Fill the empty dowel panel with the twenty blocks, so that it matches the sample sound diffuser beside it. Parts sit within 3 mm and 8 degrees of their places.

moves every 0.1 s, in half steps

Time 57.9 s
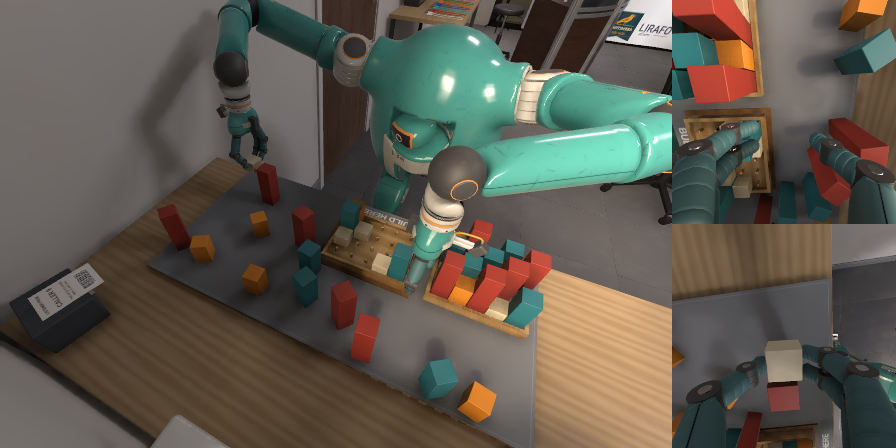C547 R442620427500600500550500587033t500475645i512525646m488525646e437551501 L539617329500600501449501414055t500537645i512465647m488465646e612549342

R541422483500498500500 L549508402498504500500e527510498
R563438473 L549512402498504500500e519514496
R578454464502498500500e480510444 L549514402498506500500e513516497
R589468460e480506426 L549518402
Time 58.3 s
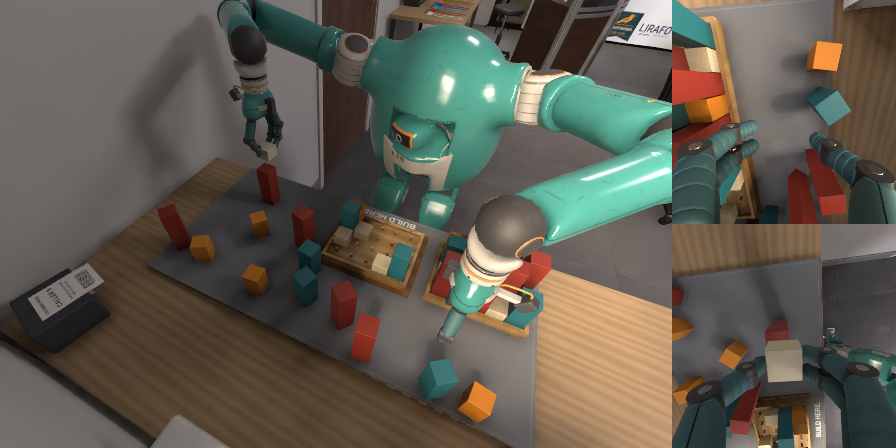C547 R457607420500600500549500587033t500475645i512525646m488525646e435552494 L550619308500600500446500416055t500537645i512465647m488465646e617553341

R591476459500498498500e484506416 L548520404500504500500
R593486459500496498500 L547528408500506500500
R595490460 L544532414
R596496458 L533538436498504500500
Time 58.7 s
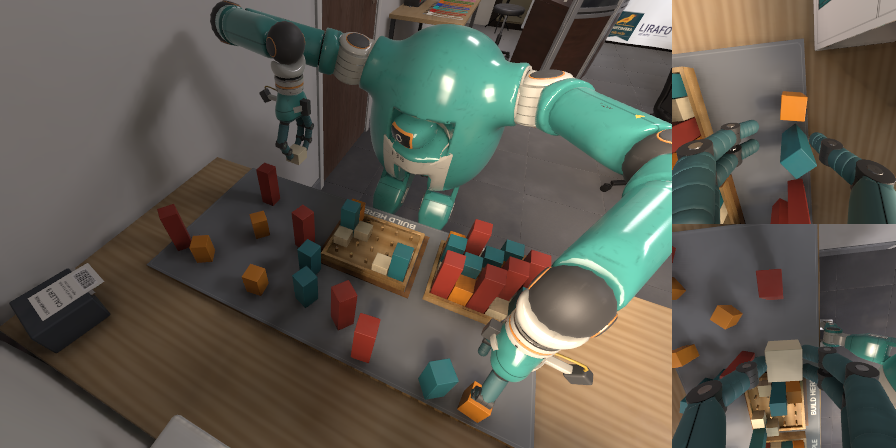C547 R477604412500600500547500588033t500475645i512525646m488525646e432554474 L560626289500600501444501417055t500537645i512465647m488465646e615559339

R596500458500498498500 L519538461
R595506460 L508532481
R593510459500498498500 L501524494
R593514459e541502390 L500514500
